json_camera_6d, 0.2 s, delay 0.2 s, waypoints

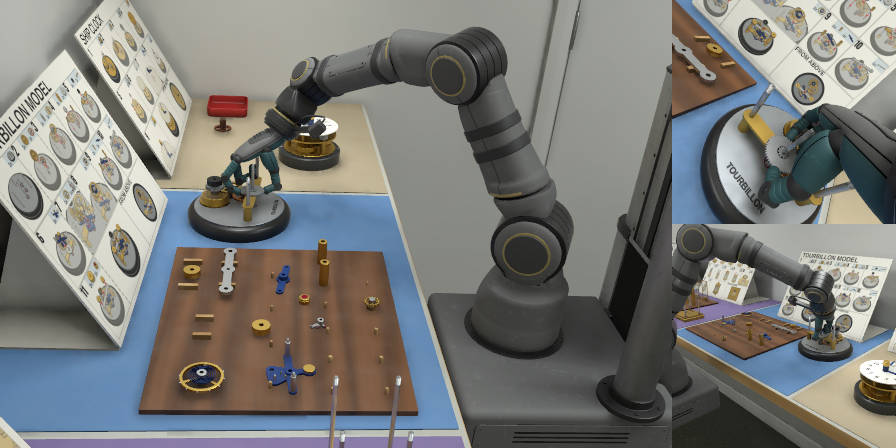R -142 -48 1292, -3 95 32, -97 5 -23, 23, tips 14 14 91, 14 63 91, 5 38 53. Base. Camera 1477, 6 -88 -47
{"arm": {"position": [-0.142, -0.048, 1.292], "rotation": [0.238, 0.316, -0.919, -0.971, 0.048, -0.235], "gripper": 0.023, "thumb": [0.014, 0.014, 0.091], "index": [0.014, 0.063, 0.091], "middle": [0.005, 0.038, 0.053]}, "base": [0.000, 0.000, 0.000]}

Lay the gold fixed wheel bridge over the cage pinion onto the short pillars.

{"arm": {"position": [-0.139, -0.083, 1.271], "rotation": [0.238, 0.316, -0.918, -0.971, 0.048, -0.235], "gripper": 0.030, "thumb": [0.012, 0.010, 0.091], "index": [0.013, 0.068, 0.091], "middle": [0.005, 0.037, 0.059]}, "base": [0.000, 0.000, 0.000]}
